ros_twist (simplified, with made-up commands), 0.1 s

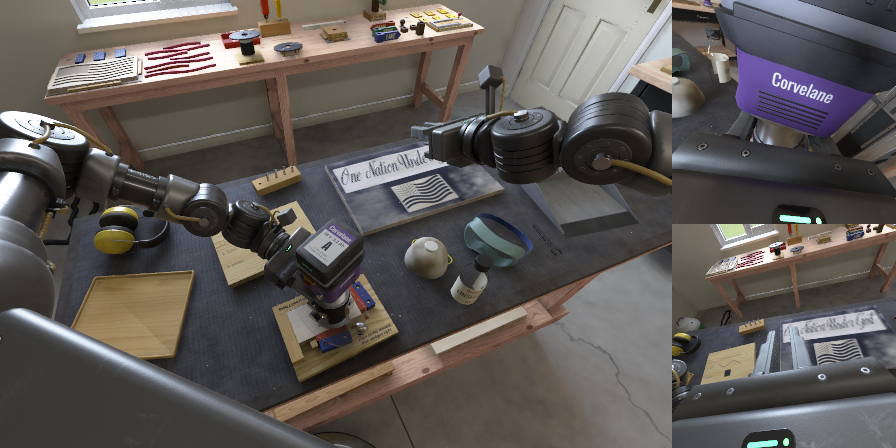R 655 49 332, 63 65 -42, 71 -70 0, 17. L 392 129 144, -20 -95 -25, -98 21 1, 61. Base. Head 20 50. Camera 124 27 669, 60 22 -77, 34 -94 0

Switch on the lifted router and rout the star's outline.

right_twist: {linear: {x: 0.000, y: 0.000, z: 0.000}, angular: {x: 0.00, y: 0.00, z: 0.00}}
right_gripper: {position: 0.017}
left_twist: {linear: {x: -0.014, y: 0.003, z: 0.000}, angular: {x: 0.00, y: 0.00, z: 0.00}}
left_gripper: {position: 0.051}
cmd_vel: {linear: {x: 0.000, y: 0.000}, angular: {z: 0.00}}
head: {pan: 0.00, tilt: 0.00}
